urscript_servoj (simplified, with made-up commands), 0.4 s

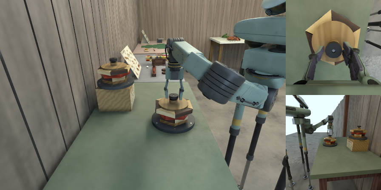R joints -16 112 69 123 60 95 13, 444 -285 154, 0 0 -100, -81 58 0, 56. Torso joints 608. Base. Camera 949 362 531, -41 -81 -42, -88 47 -4
servoj([-0.2737, 1.9523, 1.1995, 2.1391, 1.0506, 1.6521, 0.2318])
rq_move(135)
set_torso([0.608])
set_base([0.000, 0.000, 0.0000])

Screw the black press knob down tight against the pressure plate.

servoj([-0.2749, 1.9524, 1.1987, 2.1422, 1.0509, 1.6497, -0.6423])
set_torso([0.609])
